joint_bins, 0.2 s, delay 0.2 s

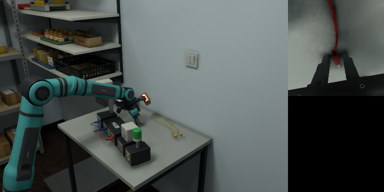R joints 8 15 97 -10 50 29, 841 -143 17, 28 -17 -95, 53 85 0, 28. Base. Camera -305 -1092 816, 73 57 -38, 61 -79 -2

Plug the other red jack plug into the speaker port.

128 127 127 129 130 126 0 128 128 128
